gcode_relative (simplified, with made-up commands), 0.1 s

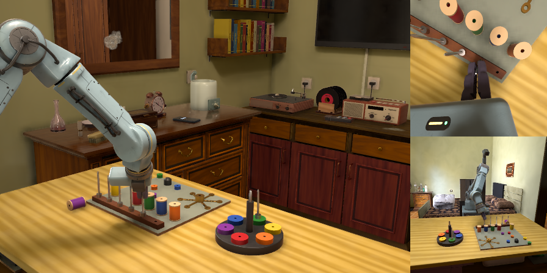R 615 64 87, 37 33 -87, 67 -74 1, 4. Base. Camera -86 -806 527, 71 66 -25, 68 -73 1

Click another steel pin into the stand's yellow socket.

G91 G1 X2.5 Y-5.1 Z9.9 A0.0 B0.0 C-0.3 S0.0
